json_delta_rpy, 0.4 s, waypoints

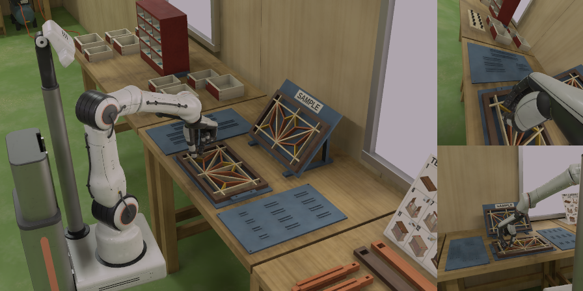R 437 302 53, -3 -4 -100, 63 78 -5, 11, tips 21 50 176, 33 83 178, 9 83 177, -14 57 89, -31 57 79. Base. Camera -160 -1535 1233, 30 80 -51, 93 -36 -2

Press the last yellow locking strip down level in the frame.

{"arm": {"position": {"x": -1.0, "y": -0.6, "z": -13.6}, "rotation": {"roll": -0.1, "pitch": 0.1, "yaw": 0.0}, "thumb": {"thumb_x": 0.5, "thumb_y": -0.4, "thumb_z": -0.1}, "index": {"index_x": 0.0, "index_y": -0.5, "index_z": 0.0}, "middle": {"middle_x": -0.8, "middle_y": -0.5, "middle_z": 0.2}, "ring": {"ring_x": 0.0, "ring_y": 0.5, "ring_z": 5.2}, "little": {"little_x": 1.4, "little_y": -2.4, "little_z": 5.3}}}
